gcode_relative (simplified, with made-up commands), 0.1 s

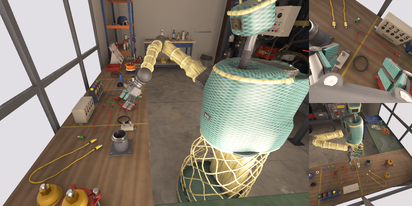R 631 -290 165, 61 -4 -79, 3 -100 7, 112. Base. Camera 700 552 651, -27 -82 -51, -95 31 1

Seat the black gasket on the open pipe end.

G91 G1 X2.4 Y-15.0 Z-16.9 A0.8 B1.3 C0.5 S111.9
